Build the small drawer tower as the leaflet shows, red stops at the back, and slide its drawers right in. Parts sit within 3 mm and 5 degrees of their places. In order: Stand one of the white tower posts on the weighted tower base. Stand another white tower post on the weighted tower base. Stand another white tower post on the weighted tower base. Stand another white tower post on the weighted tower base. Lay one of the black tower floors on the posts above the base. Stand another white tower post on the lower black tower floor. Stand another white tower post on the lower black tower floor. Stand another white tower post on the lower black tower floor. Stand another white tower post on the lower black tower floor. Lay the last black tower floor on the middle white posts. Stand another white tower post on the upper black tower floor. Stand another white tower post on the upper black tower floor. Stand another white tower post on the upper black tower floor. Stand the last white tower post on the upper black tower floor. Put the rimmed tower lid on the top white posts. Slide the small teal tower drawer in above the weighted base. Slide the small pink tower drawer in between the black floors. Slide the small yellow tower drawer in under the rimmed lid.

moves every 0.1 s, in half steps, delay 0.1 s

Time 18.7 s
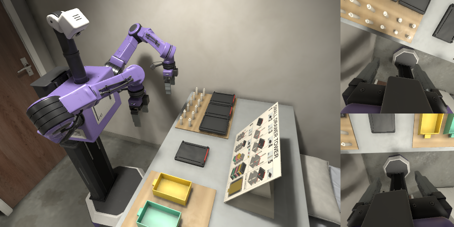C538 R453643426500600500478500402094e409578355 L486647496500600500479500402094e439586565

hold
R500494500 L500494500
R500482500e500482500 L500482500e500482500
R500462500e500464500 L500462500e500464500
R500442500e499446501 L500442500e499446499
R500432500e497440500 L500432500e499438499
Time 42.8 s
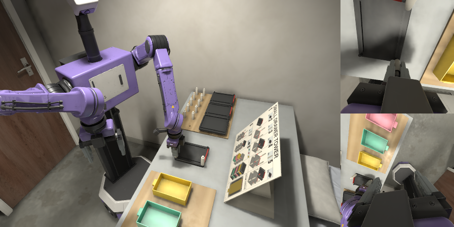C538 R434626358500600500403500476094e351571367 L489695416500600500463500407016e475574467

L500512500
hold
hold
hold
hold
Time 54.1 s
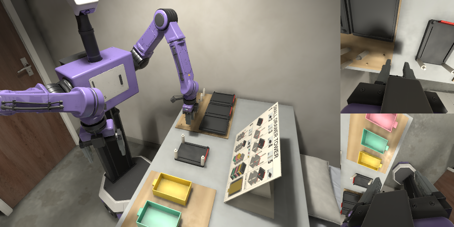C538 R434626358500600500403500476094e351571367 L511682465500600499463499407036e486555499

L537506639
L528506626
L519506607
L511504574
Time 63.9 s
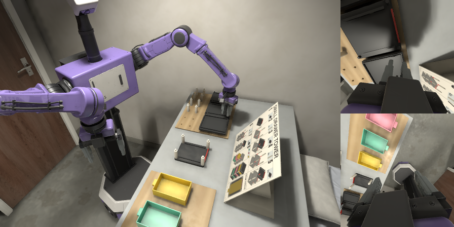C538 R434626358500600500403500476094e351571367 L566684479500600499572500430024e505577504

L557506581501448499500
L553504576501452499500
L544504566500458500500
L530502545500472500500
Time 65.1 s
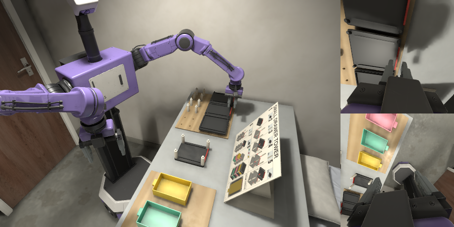C538 R434626358500600500403500476094e351571367 L578686497500600500593500463024e509584509

L499562501
L500546500500498500500
hold
hold
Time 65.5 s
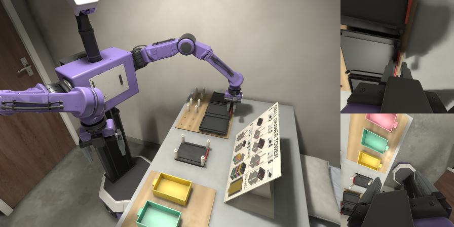C538 R434626358500600500403500476094e351571367 L578695497500600500593500463024e511590508

L500504500500500500476
hold
hold
hold
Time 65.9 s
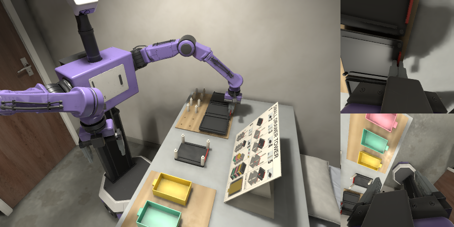C538 R434626358500600500403500476094e351571367 L578696497500600500593500463004e511591508

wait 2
L500478500
L495454494
L477436469
L455434438
L432444408e461430460
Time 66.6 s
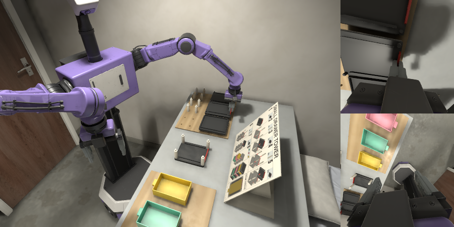C538 R435626358500600500403500476094e351571367 L577691496500600499593500463004e510587508

L420456392
L413468384
L412474383
L411476381
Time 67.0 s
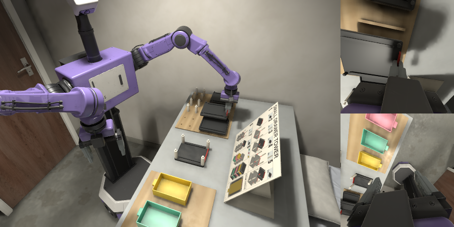C538 R434626358500600500403500476094e351571367 L567684481500600500593500463004e504577501

L411476381
L409476380
L411476381
L411476381
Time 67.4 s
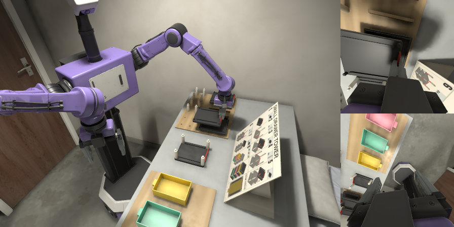C538 R434626358500600500403500476094e351571367 L554681463500600500593500463004e496571491

L411476381
L409476380
L409476380
L411478381
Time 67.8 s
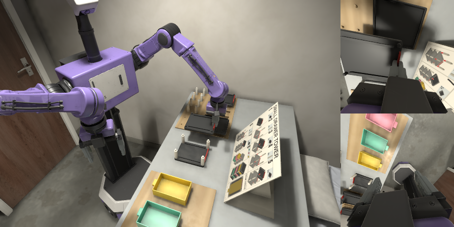C538 R434626358500600500403500476094e351571367 L541677445500600500593500463004e487568482

L415482386
L431502406
L449522433
L469528460
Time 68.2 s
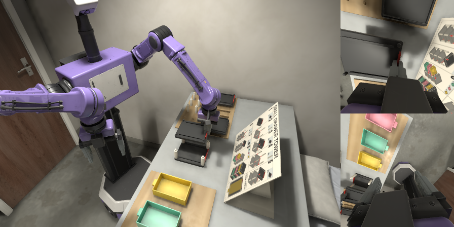C538 R434626358500600500403500476094e351571367 L529674428500600500593500463004e479569473

hold
hold
hold
hold
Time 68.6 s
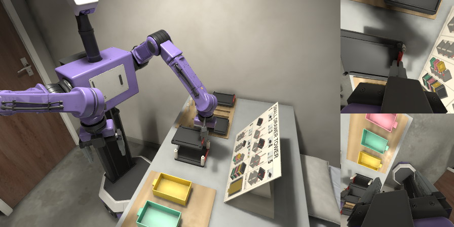C538 R434626358500600500403500476094e351571367 L525678423500600500593500463004e478572470

hold
L506504483
L516508467501500501500
L518514457
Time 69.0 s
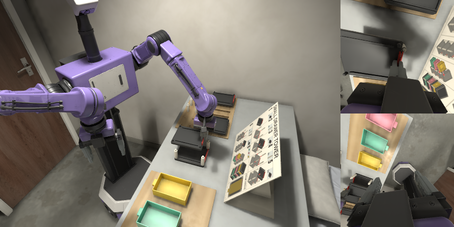C538 R434626358500600500403500476094e351571367 L525678422500600500593500463004e478572470

L517518460
L511516471
L506510483499500501500
hold
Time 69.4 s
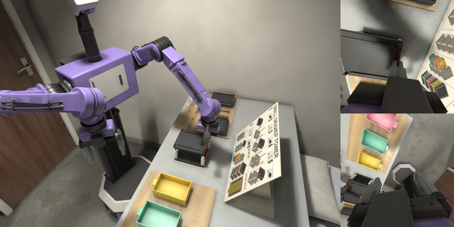C538 R434626358500600500403500476094e351571367 L528680416499600501593501463004e480579467

hold
hold
hold
hold
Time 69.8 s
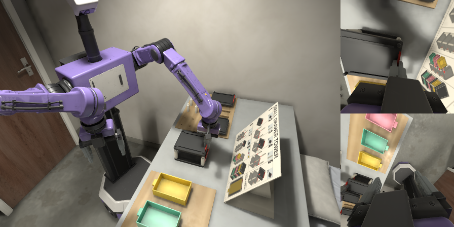C538 R434626358500600500403500476094e351571367 L528681415499600500593501463004e481580467

L500500503
L500502503
L500506503
L500510500
L500512500
L500514500
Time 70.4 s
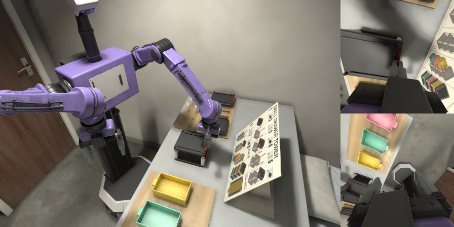C538 R434626358500600500403500476094e351571367 L528682416499600500593501463004e481580467

L499514501
L499512501
L499510501
L500508500
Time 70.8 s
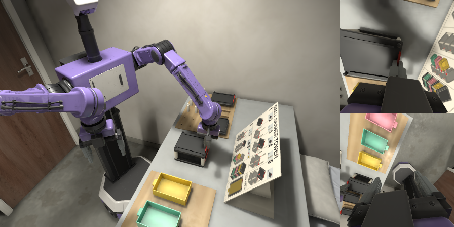C538 R434626358500600500403500476094e351571367 L528684416499600500593501463004e481582467

hold
hold
hold
L500500500
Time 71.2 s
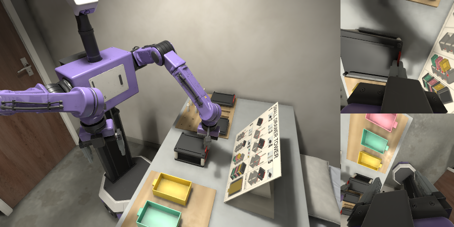C538 R434626358500600500403500476094e351571367 L528685416499600500593501463004e481582466

L501498501500500500510
hold
hold
hold
L499494501500502500522
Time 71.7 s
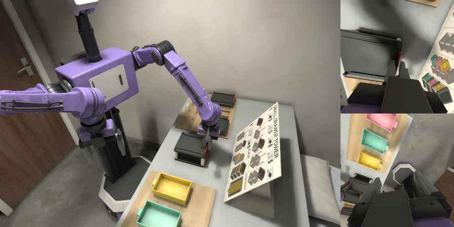C538 R434626358500600500403500476094e351571367 L528685416499600500593501463014e481582466

L498474504500506500500
L499452511500514500500
L500446538500526500500e501442534
L498456569500538500500
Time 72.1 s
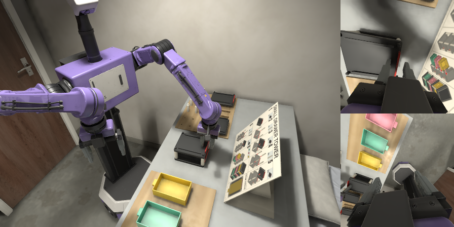C538 R434626358500600500403500476094e351571367 L528682416499600500592501461036e481580467

L497476595500548500500
L498492607500552500500
L498502613500554500500
L496506614500554500500
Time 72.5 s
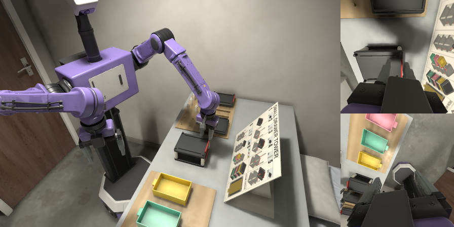C538 R434626358500600500403500476094e351571367 L528677428500600500582500443036e482570475

L495508616500554500500
L495508616501554501500
L495510616501554501500
L495510616501556501500
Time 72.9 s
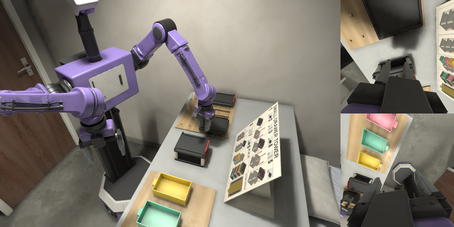C538 R434626358500600500403500476094e351571367 L527678445500600500563500422036e485563485

L495510616500556500500
L495510616500556500500
L495510616500554500500
L495510616500554500500
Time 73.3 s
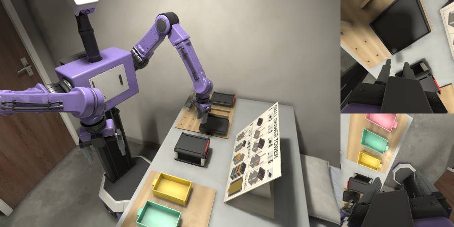C538 R434626358500600500403500476094e351571367 L527679462500600500538500408036e488558496

L495508616501554499500e517486590
L495510616501554499500e514490590
L495510616501554499500
L496510614501554501500
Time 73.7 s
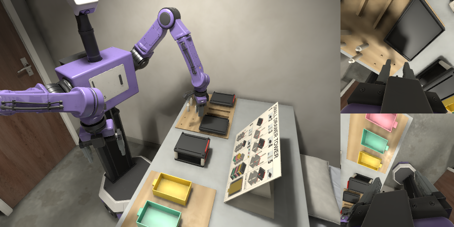C538 R434626358500600500403500476094e351571367 L526681479500600500511500401036e490556510

L496510614501554501500
L495510613501554501500
L494510606500550500500
L494508592500544500500
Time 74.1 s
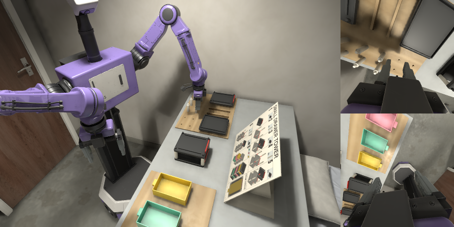C538 R434626358500600500403500476094e351571367 L525682497500600500483500402036e491555524

L496506564500530500500
hold
hold
L501500504
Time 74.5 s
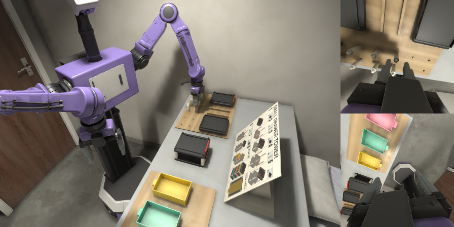C538 R434626358500600500403500476094e351571367 L524683508500600499464499407036e490556534

hold
hold
L500518500
L501536499501500499500
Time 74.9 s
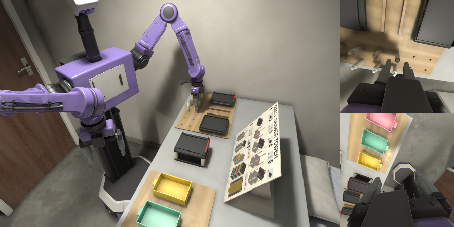C538 R434626358500600500403500476094e351571367 L524683509500600500463500407036e490556534

L500556497
L500566497
L500566500
L500558500
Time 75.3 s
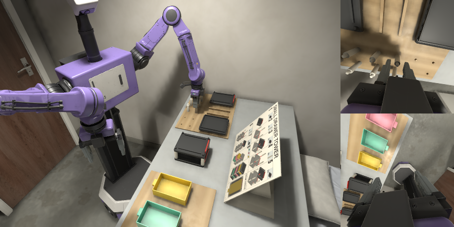C538 R434626358500600500403500476094e351571367 L524690508500600500463500407036e495559530

L499540501
hold
hold
L500502500500500500464
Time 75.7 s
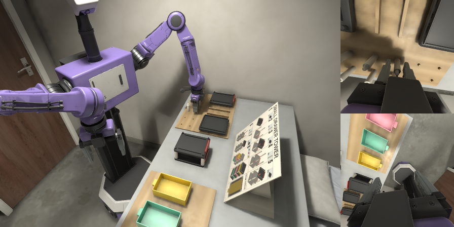C538 R434626358500600500403500476094e351571367 L524697508500600500463500407036e499564526

hold
hold
L500502500
hold
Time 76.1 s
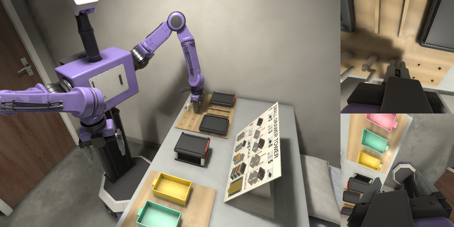C538 R434626358500600500403500476094e351571367 L524697508500600500463500407016e499564526

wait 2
L500474497
L501450489e470470527
L498432456e464460511
L497430419e468464486
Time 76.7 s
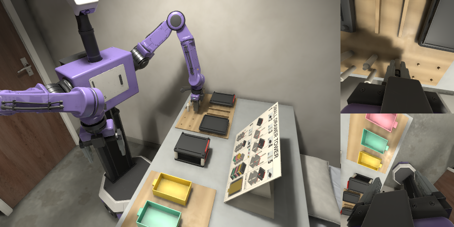C538 R435626358500600500403500476094e351571367 L524695508500600500463500407016e498563527

L494442384
L495456361
L493466350
L493470347
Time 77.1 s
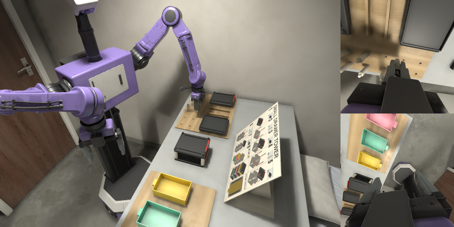C538 R434626358500600500403500476094e351571367 L524685494500600501463501407016e494558523

L492472345
L492472345
L492472345
L492472345
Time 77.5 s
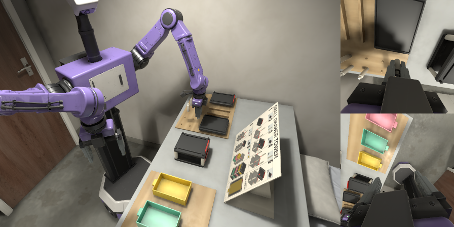C538 R434626358500600500403500476094e351571367 L524681471500600501464501407016e493558509

L492472345e494526425
L492472345
L492472345
L492472345497500500500
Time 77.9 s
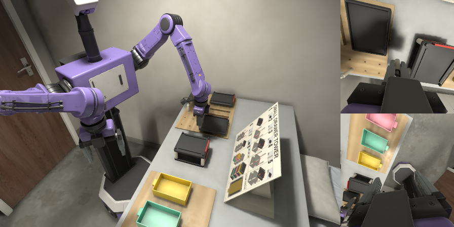C538 R434626358500600500403500476094e351571367 L523677448500600501463501407016e492562497

L492472345
L492472345
L492474345
L493482352
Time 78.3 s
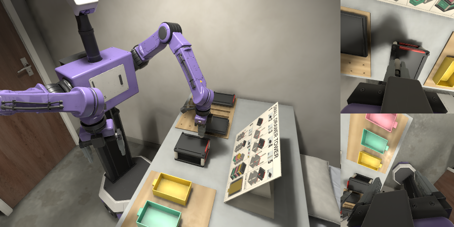C538 R434626358500600500403500476094e351571367 L522672422500600501464501407016e489571481

L494506381
L495530415
L497534452
hold
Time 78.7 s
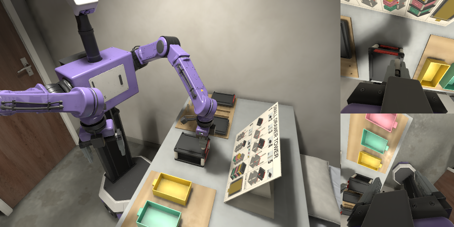C538 R434626358500600500403500476094e351571367 L522672406500600501463501407016e487580473

hold
L501504499
hold
hold
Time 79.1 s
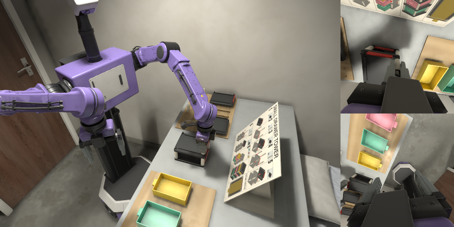C538 R434626358500600500403500476094e351571367 L522675403500600500463500407016e487583470

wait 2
L499504501
L499506501
L499512501
L500514500
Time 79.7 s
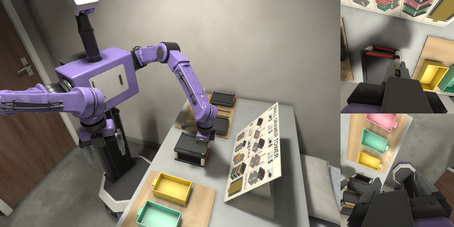C538 R434626358500600500403500476094e351571367 L522676403500600500463500407016e487584470

L500516500
L501516501
L501514501
L501512501
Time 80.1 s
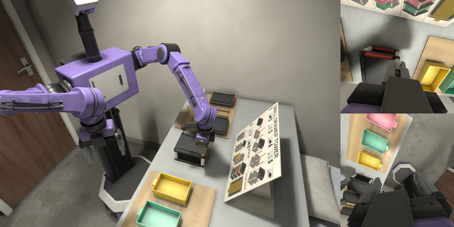C538 R434626358500600500403500476094e351571367 L522678403500600500463500407016e487585470

L500512500
hold
hold
hold
